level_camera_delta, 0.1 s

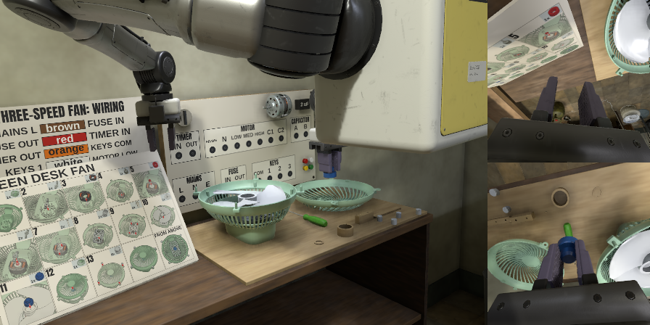R 211 239 1047, 0 100 0, -82 0 -57, 21. L -197 139 936, 0 100 1, 100 0 8, 32. Base. Camera 431, -1 20 98, 100 6 0

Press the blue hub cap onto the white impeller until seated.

R447496502500500500480 L500500500 B500500500
